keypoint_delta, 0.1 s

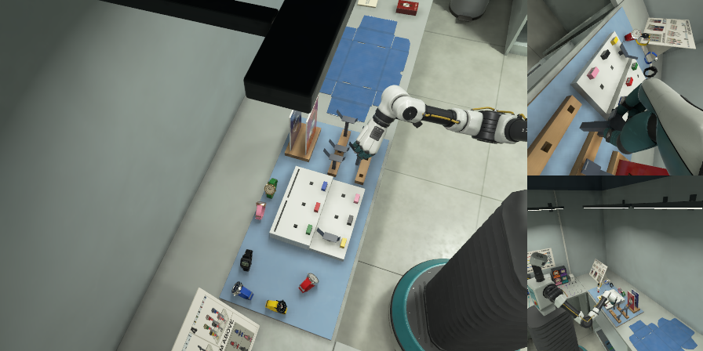R 243 1263 789, -35 93 13, -35 0 -94, 1, tips 15 34 124, 16 56 126, 7 44 66, -9 40 58, -21 40 53. Base. Camera 1397, -6 87 49, 100 7 0

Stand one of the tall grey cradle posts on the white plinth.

R460490466493497500496497509t501510496i502488496m500500498r500501498l500500499 B500500500
